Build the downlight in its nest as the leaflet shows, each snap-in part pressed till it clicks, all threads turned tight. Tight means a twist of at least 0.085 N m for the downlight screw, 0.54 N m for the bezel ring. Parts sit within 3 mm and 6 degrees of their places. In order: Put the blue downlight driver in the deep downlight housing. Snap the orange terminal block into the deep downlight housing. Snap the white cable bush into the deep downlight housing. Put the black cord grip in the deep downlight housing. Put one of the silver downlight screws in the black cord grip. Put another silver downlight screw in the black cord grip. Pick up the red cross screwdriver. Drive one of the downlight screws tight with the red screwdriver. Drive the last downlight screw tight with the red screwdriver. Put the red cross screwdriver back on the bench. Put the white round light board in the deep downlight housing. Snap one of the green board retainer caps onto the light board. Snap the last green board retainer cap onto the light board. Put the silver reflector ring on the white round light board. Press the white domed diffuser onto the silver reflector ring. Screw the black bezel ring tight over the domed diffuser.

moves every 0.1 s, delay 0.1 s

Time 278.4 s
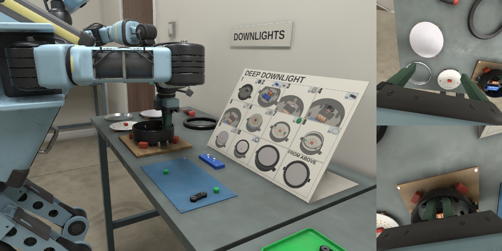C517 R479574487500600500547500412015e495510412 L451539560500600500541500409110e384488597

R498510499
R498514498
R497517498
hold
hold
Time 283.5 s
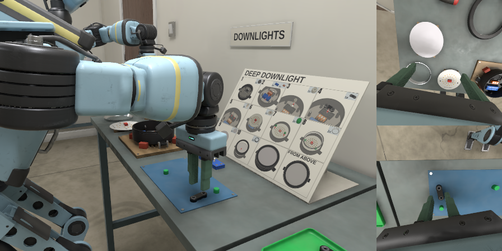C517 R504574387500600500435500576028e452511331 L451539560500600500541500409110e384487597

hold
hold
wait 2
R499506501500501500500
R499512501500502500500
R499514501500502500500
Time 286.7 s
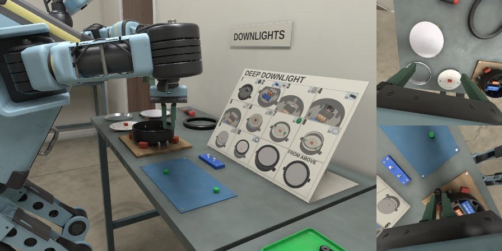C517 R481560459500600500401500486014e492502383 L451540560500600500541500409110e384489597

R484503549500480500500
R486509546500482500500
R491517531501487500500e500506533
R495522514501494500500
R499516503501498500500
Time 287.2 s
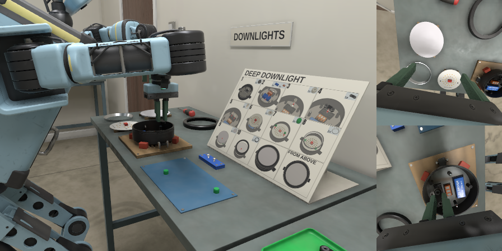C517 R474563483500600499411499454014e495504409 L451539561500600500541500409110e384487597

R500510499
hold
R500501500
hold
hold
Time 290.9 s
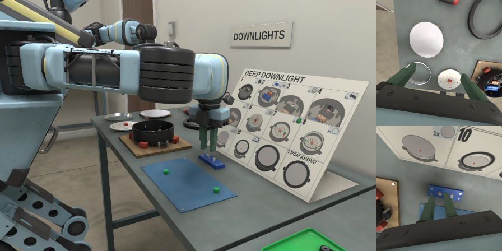C517 R513573443500600500579500439022e488512370 L451539560500600500541500409110e384487597

hold
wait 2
R500504500
R501508499
R501510499
R501510500e501500502
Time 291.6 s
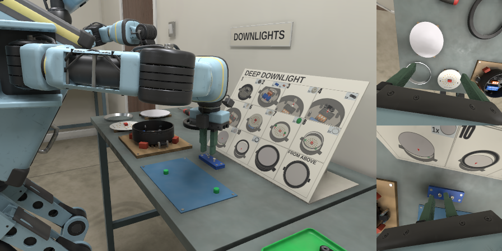C517 R513576443500600500579500439022e488513370 L451539560500600500541500409110e384487597

R500507500
hold
hold
R500500500500500500478
hold
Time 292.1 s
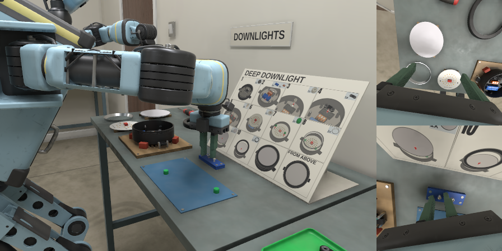C517 R513578443500600500579500439021e488513371 L451539560500600500541500409110e384487597

hold
hold
R500498500
R499489501
R497478504500498500500
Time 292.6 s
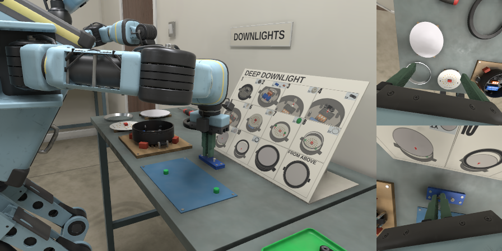C517 R513578443500600500579500439007e488513371 L451539560500600500541500409110e384487597

R490470512500494500500
R482468521500490500500
R474474529500486500500
R469483534500483500500
R467489536500482500500e510493531
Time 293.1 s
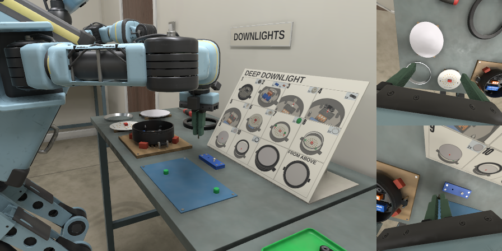C517 R504563453500600500589500454007e490508375 L451539560500600500541500409110e384487597

R467492536500482501500e509493534
R466493536500482501500e508495535
R467492537501482500500e506494537
R466495537500482500500e505496538
R467495537500482500500e503496540
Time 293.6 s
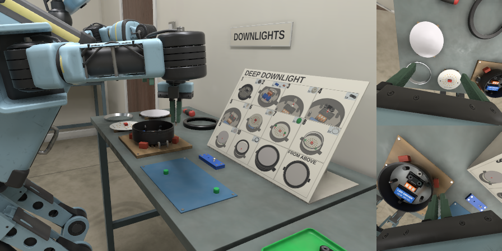C517 R485559472500600500599500486007e494504394 L451539560500600500541500409110e384488597

R467504535500482501500e501502541
R471511531501484501500e499505537
R482519519501490500500
R493522507
R499516501
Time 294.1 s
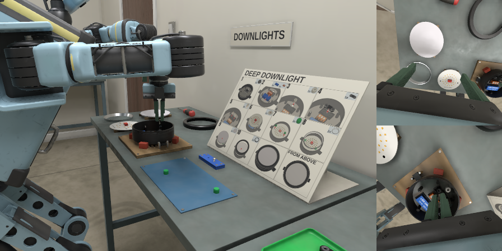C517 R472564487500600500599500513007e495505413 L451539560500600500541500409110e384487597

R500508499
R500503500
R500502500
hold
hold
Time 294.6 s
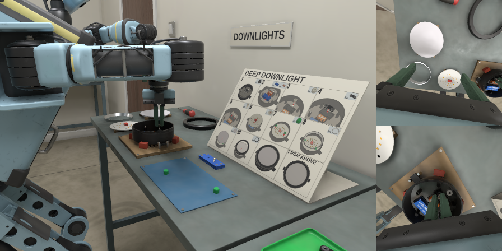C517 R472568487500600500599500512007e495508414 L451539560500600500541500409110e384487597

hold
R500503500
R500507500
R500509500
R500508500
R500505500
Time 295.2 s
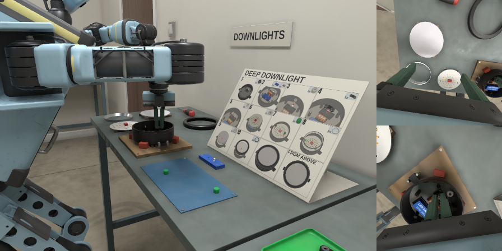C517 R472570487500600500599500512007e495510414 L451539560500600500541500409110e384487597

R500503500500504500500
R500503500499524500500
R500503500499546501500
R500503500500556501500e500501500
R500503500500559500500
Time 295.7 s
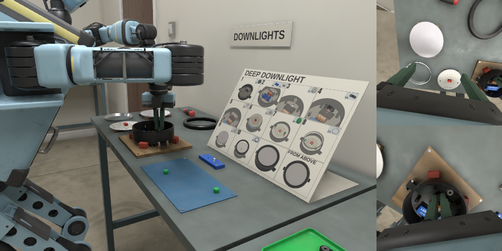C517 R472571487500600500597500478007e495511414 L451539560500600500541500409110e384487597

R500503500500559500500
R500503500500559501500
R500503500500559501500e500500500
R500503500500559501500
R500503500499559501500
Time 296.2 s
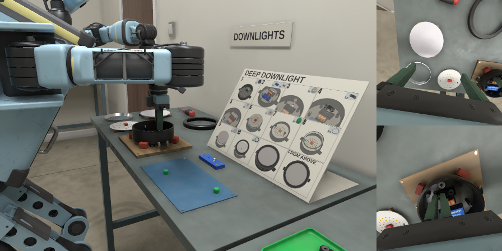C517 R471571487500600500525500403007e495511414 L451539560500600500541500409110e384487597

R500503500499559501500
R500503500500559501500e500501499
R500503499500559500500
R500503499499559500500
R500503499499559501500e500502500
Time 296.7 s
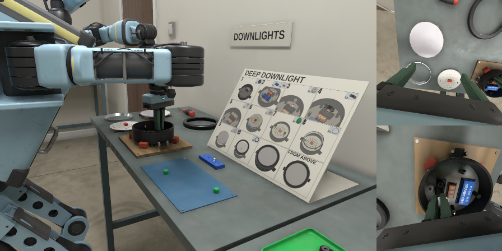C517 R472571487500600500426500433007e495511414 L451539560500600500541500409110e384487597

R500503499500559501500
R500503499500559501500
R500503499499559501500e500501500
R500503499499559501500
R500503499499559501500
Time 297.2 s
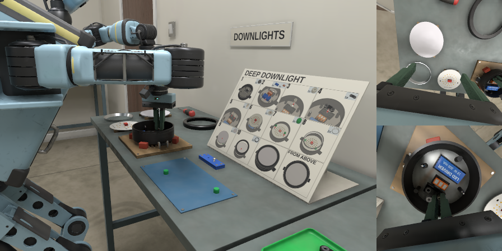C517 R472571487500600501406500535007e495512414 L451539560500600500541500409110e384487597

R500503499499559501500
R500503499499559501500e500501501
R500503499499559501500
R500503499499559500500
R500503499499559500500e500501500
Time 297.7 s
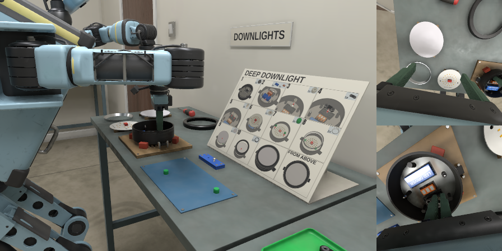C517 R472571487500600500488500599007e495512414 L451539560500600500541500409110e384487597

R500503499500559501500
R500503499500555501500
R500503499499535501500
R500503500499513500500
hold
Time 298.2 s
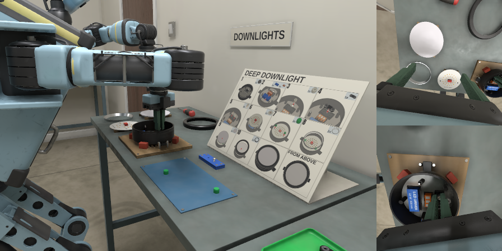C517 R472571487500600500574500568007e495513414 L451539560500600500541500409110e384487597

hold
R500503500500500500510
R500502500500500500508
hold
R500500500
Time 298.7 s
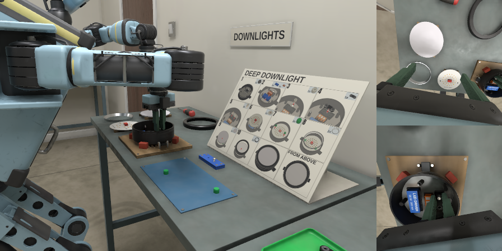C517 R472572487500600500575500566015e495514414 L451539560500600500541500409110e384487597

R500498500
R500488500
R502478498500498500506
R511474487500488500500
R522477475500477500500
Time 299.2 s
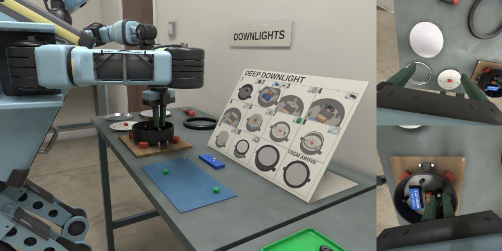C517 R472567487500600500574500567020e495511413 L451539560500600500541500409110e384487597

R529487466500468500500e500491461
R533499462500463500500
R534504461500462500500
R534506460499461499500
R534506460499461499500
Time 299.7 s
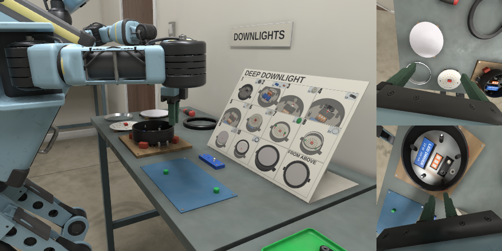C517 R487562469500600500525500597021e494509392 L451539560500600500541500409110e384487597

R534506461500461500500
R534506461500461500500
R533507461500461499500
R533509461500462499500e489500474
R531511463499464500500
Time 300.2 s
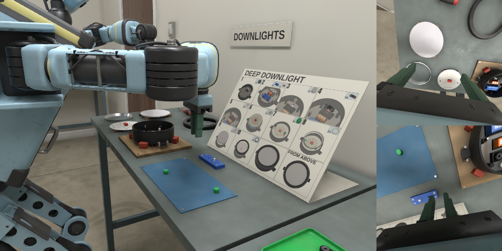C517 R506565448500600500454500589021e489511373 L451539560500600500541500409110e384487597

R524515472499472500500
R515517482500482499500
R507513492500491499500
R502507498
hold
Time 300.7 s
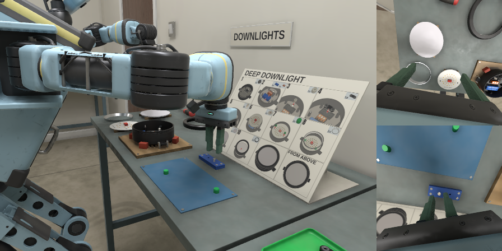C517 R517572435500600500421500561021e485513365 L451539560500600500541500409110e384487597

hold
hold
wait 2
R500506501
R500511501
R500513500
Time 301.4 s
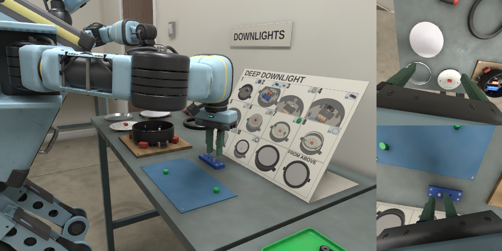C517 R517574436500600500421500561021e486514365 L451539560500600500541500409110e384487597

R500512500
R500508501
R500503501500500500478
hold
hold
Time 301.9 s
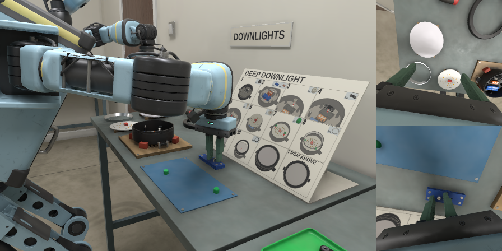C517 R517578436500600500421500561013e486516366 L451539560500600500541500409110e384487597

hold
R500498500
R499488501500497500500
R498476503500492500500
R492470510500476500500
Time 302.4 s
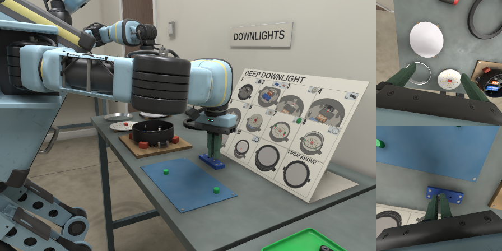C517 R517575436500600500419500559007e486515366 L451539560500600500541500409110e384487597

R485471516500460501500
R482478520500453500500e505489510
R482486521500451500500e506491513
R482491521500449500500e506495513
R481495520500449501500e506498513
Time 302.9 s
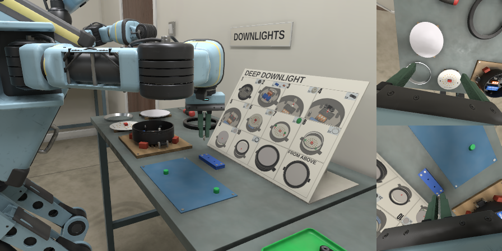C517 R508563445500600500401500485007e488510370 L451539560500600500541500409110e384487597

R481495520500449501500
R481496520500449500500
R481496521500450500500
R481496521500450500500
R482496521501449500500e505495517
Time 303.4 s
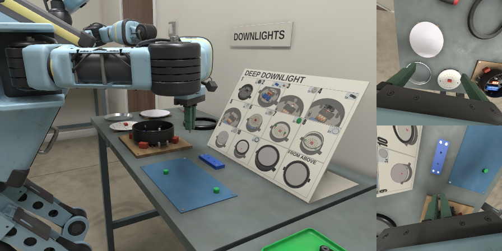C517 R498561456500600500456500410007e491509379 L451539560500600500541500409110e384487597

R481496520501449500500e505497520
R481496520500450500500e505498520
R481497520500450500500
R482496521500449500500
R481497520500449500500
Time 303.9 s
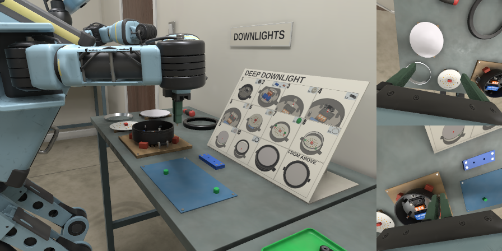C517 R488559467500600500548500412007e494508389 L451539560500600500541500409110e384487597

R481498521500449500500
R481500521501449500500e502499523
R482505520501450500500
R483510518500454500500
R489519512500469500500
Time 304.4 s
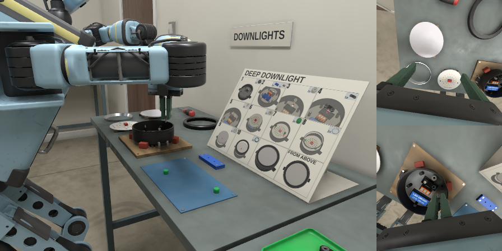C517 R477559478500600500599500487007e495509402 L451539560500600500541500409110e384487597

R495524505500486500500
R499518501
R500509500
R500503500501500500500
hold
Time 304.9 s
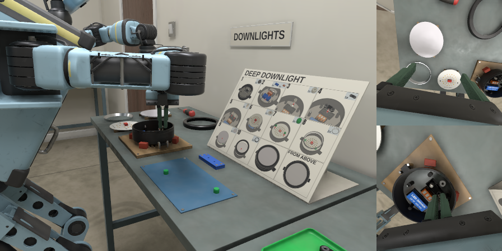C517 R475568480500600500600500508007e495514406 L451539560500600500541500409110e384487597

hold
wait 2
R500503500
R500507501
R500509501
R500508500
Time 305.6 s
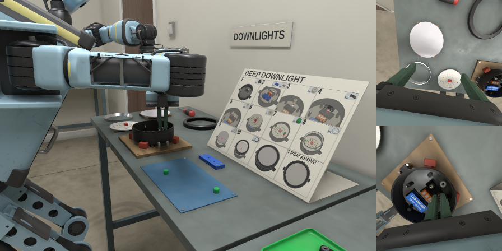C517 R475569480500600500600500508007e495515406 L451539560500600500541500409110e384487597

R500505500
R500502500500504500500
R500501500499524500500
R500501500499546500500e500501501
R500501500500556501500
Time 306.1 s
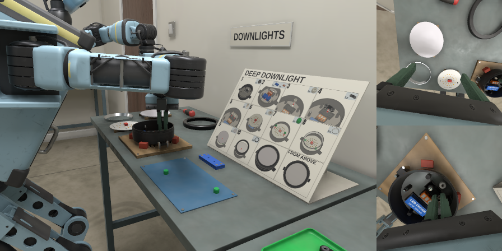C517 R475571480500600500600500493008e495516406 L451539560500600500541500409110e384487597

R500501499500558501500e500501499
R500501499500559501500
R500501499500559500500
R499501500499558501500
R499501500499558501500e500502501
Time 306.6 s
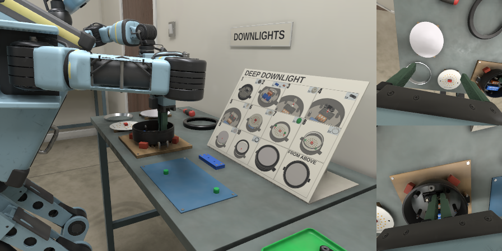C517 R475571480500600500541500409008e495517406 L451539560500600500541500409110e384487597

R499501500500558501500
R499501500500558500500
R499501500500559501500
R499501500500559501500e500501499
R499501500499558501500
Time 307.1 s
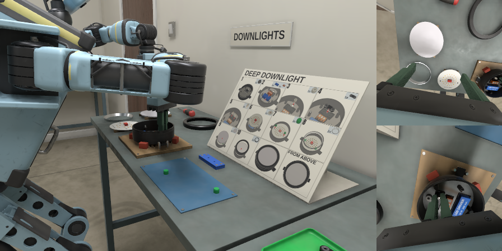C517 R475571481500600500438500422008e495519406 L451539560500600500541500409110e384487597

R499501500499558501500
R499501500500558501500
R500501500500558500500
R500501500500559501500e499504501
R500501500500559501500
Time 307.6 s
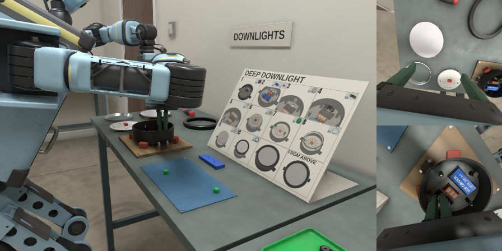C517 R475571481500600500402500519007e495521406 L451539560500600500541500409110e384487597

R500501500499558501500
R500501500499558501500e500502500
R500501500500559500500
R500501500500559500500
R500501500500558501500
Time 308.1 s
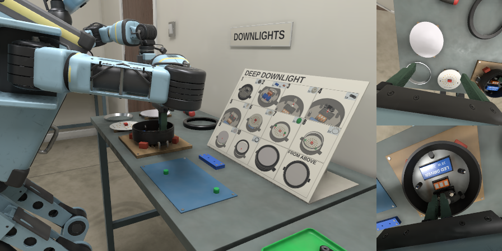C517 R475571481500600500472500596007e494523406 L451539560500600500541500409110e384487597

R500501500500558501500
R500501500500558501500e499504500
R500501500499554500500
R500501500499534500500
R500501500500513501500
